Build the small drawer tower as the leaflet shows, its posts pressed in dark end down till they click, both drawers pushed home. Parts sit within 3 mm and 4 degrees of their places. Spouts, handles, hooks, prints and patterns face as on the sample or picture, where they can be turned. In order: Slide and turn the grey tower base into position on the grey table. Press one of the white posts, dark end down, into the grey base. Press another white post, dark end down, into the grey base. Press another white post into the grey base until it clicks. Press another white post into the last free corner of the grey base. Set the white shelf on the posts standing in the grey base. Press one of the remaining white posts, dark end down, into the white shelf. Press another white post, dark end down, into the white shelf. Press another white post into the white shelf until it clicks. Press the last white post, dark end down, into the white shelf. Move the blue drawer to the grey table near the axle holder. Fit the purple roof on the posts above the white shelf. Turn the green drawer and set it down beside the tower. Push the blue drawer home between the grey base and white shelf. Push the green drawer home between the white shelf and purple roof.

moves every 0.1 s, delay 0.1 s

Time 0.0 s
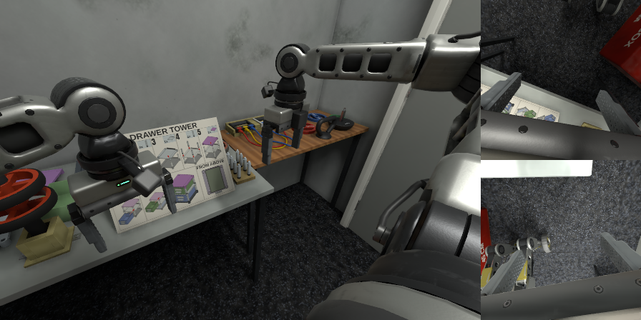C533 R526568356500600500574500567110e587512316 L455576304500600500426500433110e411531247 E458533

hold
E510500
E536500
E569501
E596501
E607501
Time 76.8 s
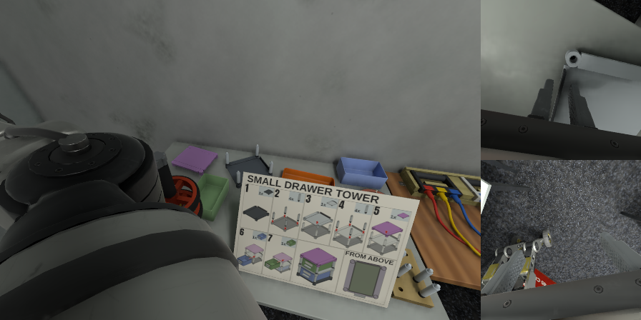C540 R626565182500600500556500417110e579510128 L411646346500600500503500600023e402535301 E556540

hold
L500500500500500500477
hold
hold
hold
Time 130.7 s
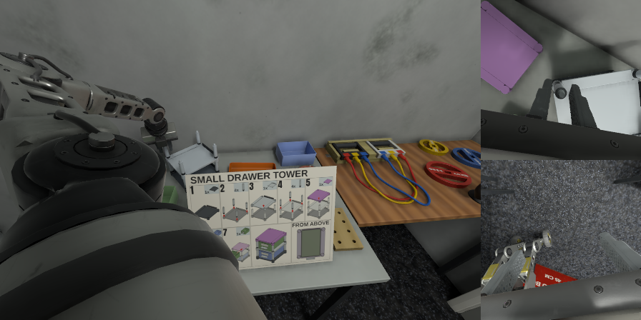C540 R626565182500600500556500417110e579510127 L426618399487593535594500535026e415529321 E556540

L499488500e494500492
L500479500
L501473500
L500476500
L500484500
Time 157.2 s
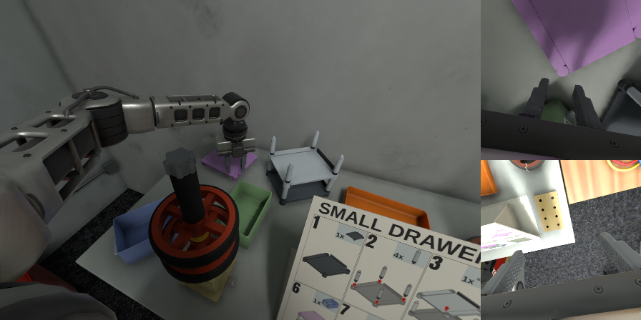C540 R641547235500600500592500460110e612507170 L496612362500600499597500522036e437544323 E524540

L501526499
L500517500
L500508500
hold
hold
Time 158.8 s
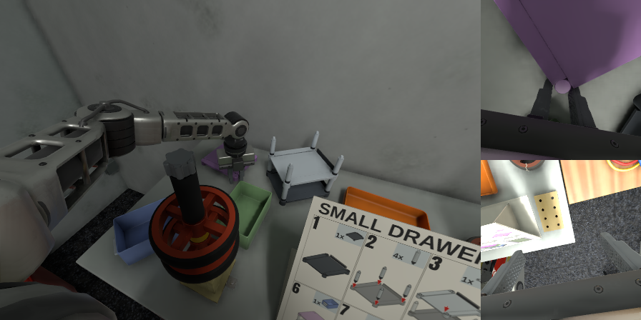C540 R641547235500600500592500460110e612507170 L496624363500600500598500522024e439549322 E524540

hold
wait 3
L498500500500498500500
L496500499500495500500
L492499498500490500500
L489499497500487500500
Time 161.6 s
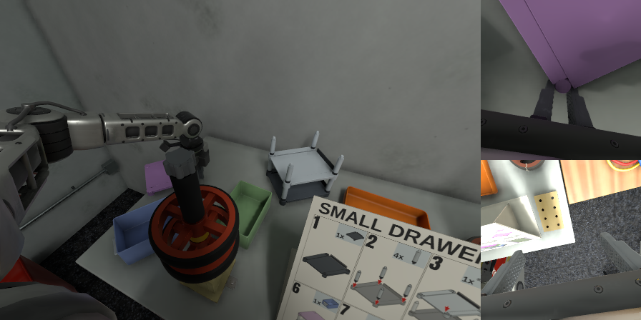C540 R641547235500600500592500460110e612507170 L464623362500600500530500596020e415546314 E524540

hold
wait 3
L502495499
L503489499
L502480500
L498474501502500500500
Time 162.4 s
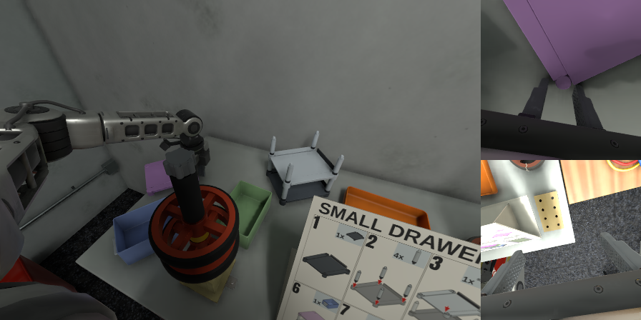C540 R641547235500600500592500460110e612507170 L464621362500600500530500596036e414546314 E524540

L491477505505498502500
L482484511509496503500
L468488519516493506500
L454488526523490509500e477491485
L444489532528487511500e476494482
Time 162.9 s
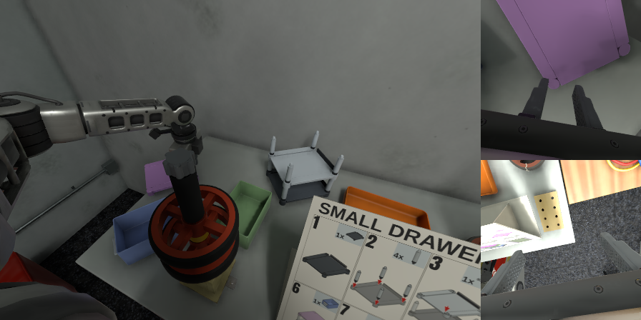C540 R641547235500600500592500460110e612507170 L457611367495599514524487596036e408541311 E524540

L439490535531485512500e478497482
L437491535534485511500
L438490532536486509500
L440487526537488507500
L444484521538491506500
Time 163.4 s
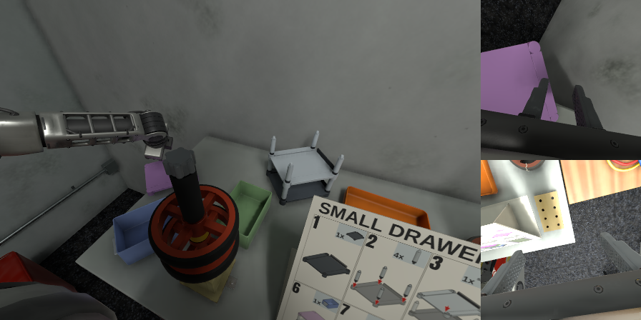C540 R641547235500600500592500460110e612507170 L425605384467572561508438578036e397540301 E524540

L450481515539497505500
L457479510539503504500
L466477505538510502500
L476478502535516502500
L486483499528520502500
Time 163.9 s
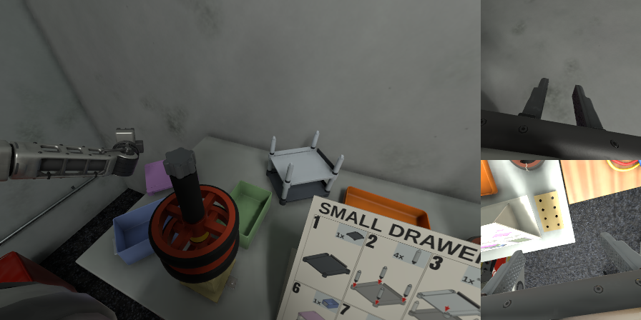C540 R641547235500600500592500460110e612507170 L399595391463515592511403520036e390543293 E524540

L496489497521522501500
L502494496515522501500
L506499495511522501500
L511507492507527501500
L515516487503533501500e509511509
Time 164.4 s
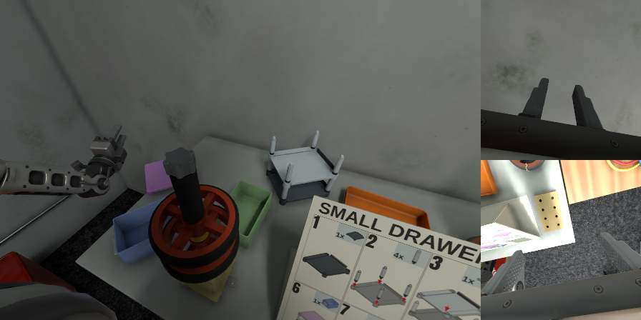C540 R641547235500600500592500460110e612507170 L396590390500479598513403479036e389546291 E524540

L518526480496537502500
L521533474490537503500
L520542465484535504500
L521544459481532505500
L520539459484526503500
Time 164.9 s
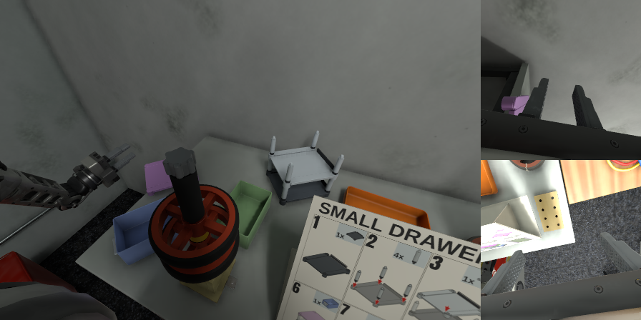C540 R641547235500600500592500460110e612507170 L406605378559489580503401484036e394554295 E524540

L519530463490520499500
L515521473495513497500
L510512484499508497500
L505505493
hold
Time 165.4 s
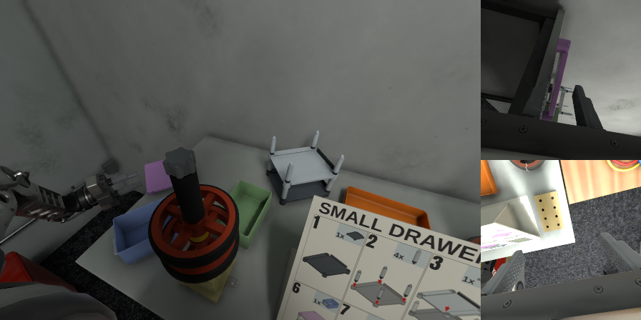C540 R641547235500600500592500460110e612507170 L414620361583501556501400500036e399563296 E524540

hold
L500500501500500500500
L500500500
L501500500500500500494
L504499503
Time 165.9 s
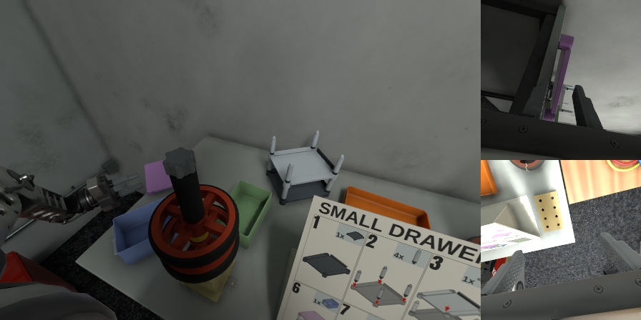C540 R641547235500600500592500460110e612507170 L415620360583500556500400500036e399564296 E524540

L509500507
L515500511
L518500512
L515499510
L510500507
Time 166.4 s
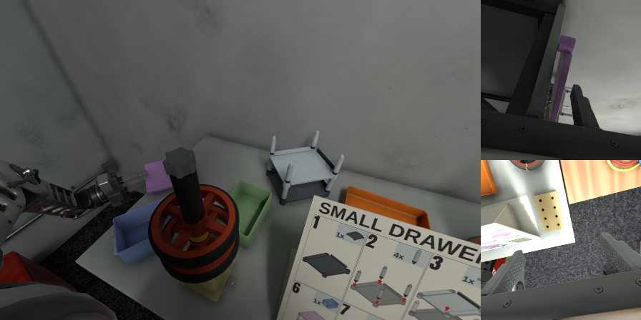C540 R641547235500600500592500460110e612507170 L421620365583500556500400500030e400563298 E524540

L506500504
hold
L500500500
hold
L500500500500500500470
L500500500
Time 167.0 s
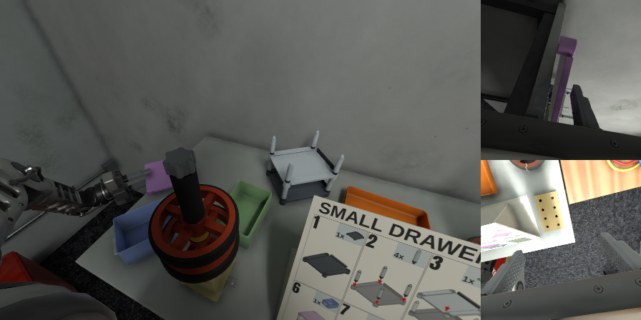C540 R641547235500600500592500460110e612507170 L423620366583500556500400500030e401562299 E524540

hold
hold
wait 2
L500494500
L500488500
L499483500
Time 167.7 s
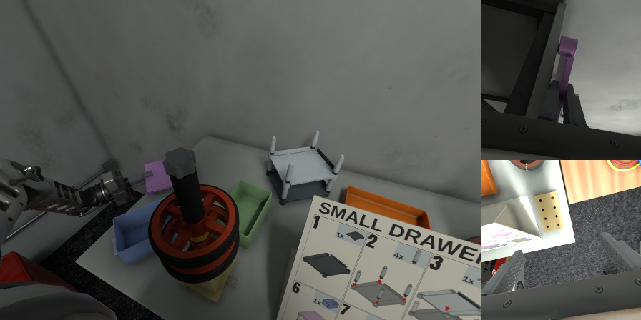C540 R641547235500600500592500460110e612507170 L423620366583500556500400500008e400561299 E524540

L500484500500500499500
L500490500
hold
hold
L500499500501500499500
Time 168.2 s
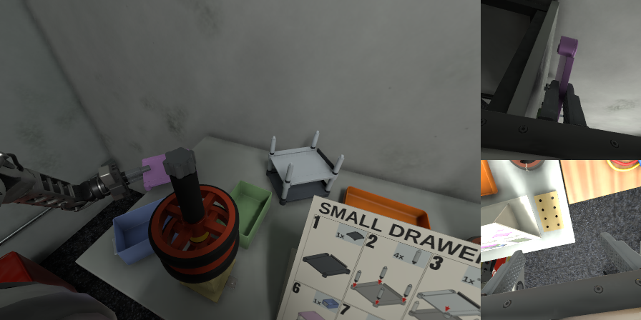C540 R641547235500600500592500460110e612507170 L423614366583501556500400501008e397555298 E524540

hold
hold
L506495499
L513489499500501499500
L524479499
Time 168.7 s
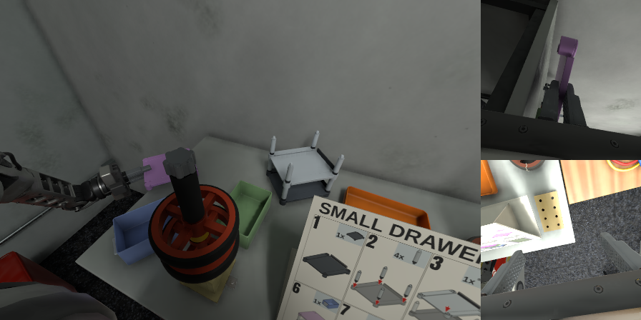C540 R641547235500600500592500460110e612507170 L425612366583500556500400500008e396554297 E524540

L534470497500502499500
L543462496500503499500
L547459495500504499500
L549457495
L549457496500503499500
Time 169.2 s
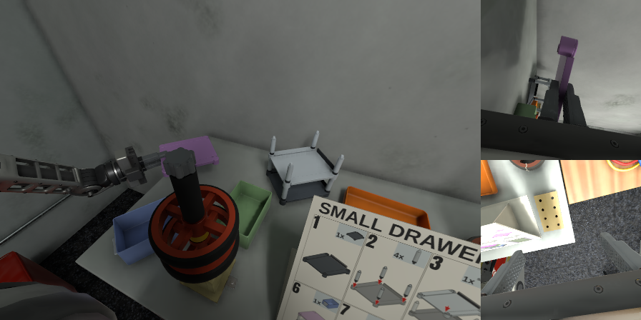C540 R641547235500600500592500460110e612507170 L446595365585500552500400501008e388542290 E524540

L550459496501504499500
L552463496500504499500
L554469495500503499500
L555474495500503499500
L557480495500503499500
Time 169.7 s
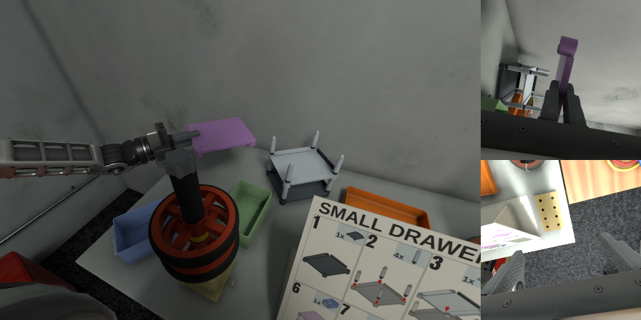C540 R641547235500600500592500460110e612507170 L473576363588500548499400501008e386538288 E524540

L558486495500503499500
L559493494500503499500
L560498494500503499500
L561501495500503500500e534513532
L560504495500503500500e536513530
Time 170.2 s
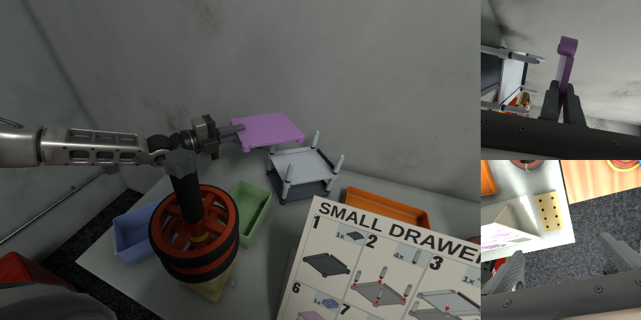C540 R641547235500600500592500460110e612507170 L505571360590500543499400501008e397542301 E524540

L555505496500503499500e537514526
L548506496500502499500e535514521
L535504498
L522504499500501499500
L509501500
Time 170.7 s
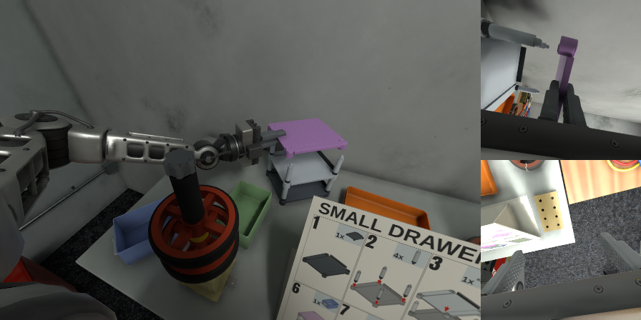C540 R641547235500600500592500460110e612507170 L530574358592500539499400502008e415549314 E524540

L502500500
hold
hold
L500506500501500500500
L500511500
L500513500
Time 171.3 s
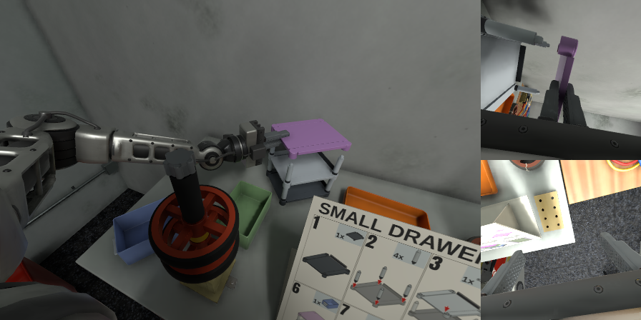C540 R641547235500600500592500460110e612507170 L532575358592500538499400501008e417550315 E524540

L500511500
L500510499500500500500
L500508499
L500505500
hold
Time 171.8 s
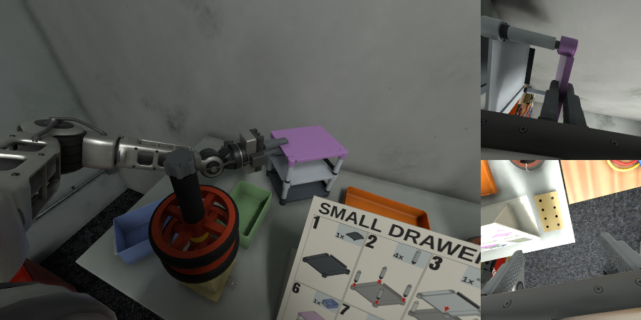C540 R641547235500600500592500460110e612507170 L532580358592499538499400500008e418553315 E524540

hold
hold
L499502500
L500501500499500501518
hold
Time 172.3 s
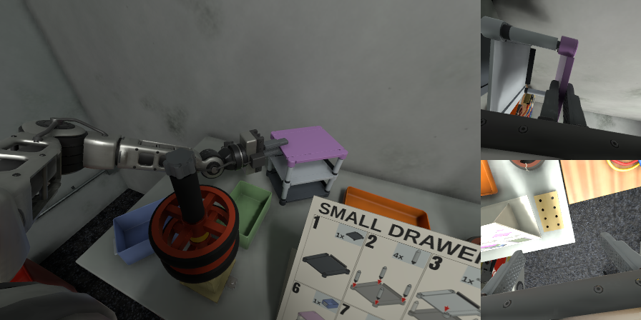C540 R641547235500600500592500460110e612507170 L532581358592499538499400500008e418553315 E524540

hold
hold
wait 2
L493499498
L486499495
L478499490
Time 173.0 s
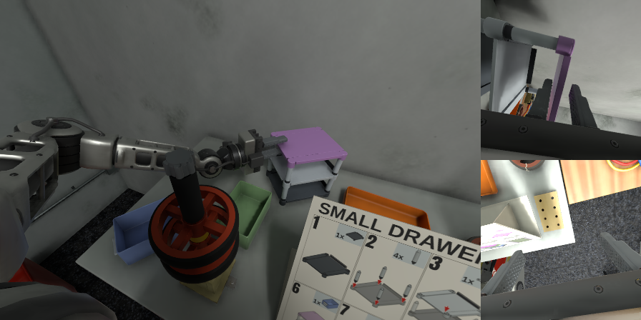C540 R641547235500600500592500460110e612507170 L530581358592500539500400501026e417552315 E524540

L474497488
L480487492
L491478496
L499476499
L502482499501501502500
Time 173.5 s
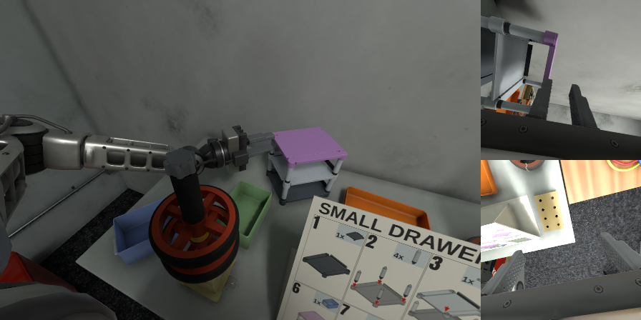C540 R641547235500600500592500460110e612507170 L521574354592500538500400501026e407549309 E524540

L505489499504502505500
L507495498507504508500e503491504
L509495493510506512500e503489504
L508493490513508515500e501485503
L510492488516511519500e504486504
